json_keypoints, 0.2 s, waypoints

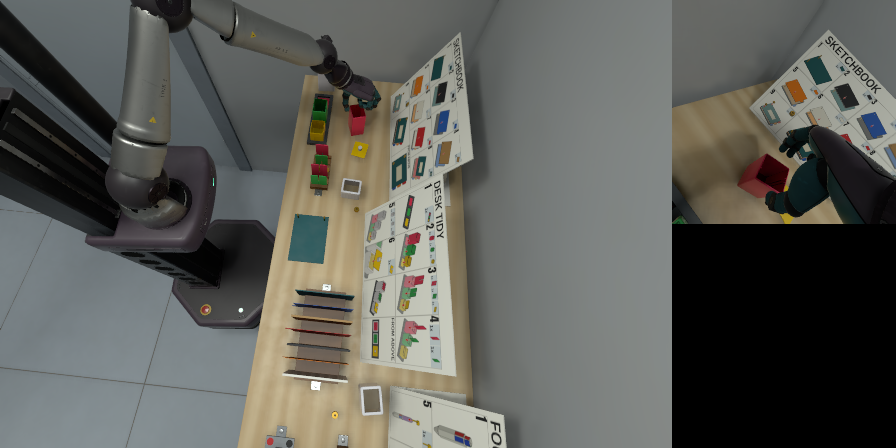R 556 376 112, 0 0 -100, 98 20 0, 58, tips 15 11 125, 24 83 126, 6 83 125, -10 41 66, -21 39 59. Base. Camera 481 -316 881, 1 36 -93, 100 1 1
{"arm": {"points": [556.5, 376.8, 232.3, 518.3, 368.6, 112.4, 594.4, 384.3, 112.2], "thumb": [15.2, 10.7, 124.6], "index": [23.6, 83.3, 125.7], "middle": [6.5, 83.4, 125.3], "ring": [-10.0, 40.5, 65.8], "little": [-21.2, 39.3, 59.2]}, "base": [0.0, 0.0, 0.000]}

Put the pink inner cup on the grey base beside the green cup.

{"arm": {"points": [555.7, 375.9, 224.3, 518.1, 368.6, 104.0, 594.6, 384.4, 104.6], "thumb": [15.3, 10.5, 124.6], "index": [23.6, 83.5, 125.7], "middle": [6.4, 83.8, 125.3], "ring": [-10.0, 40.7, 64.9], "little": [-21.0, 39.2, 59.2]}, "base": [0.0, 0.1, 0.000]}
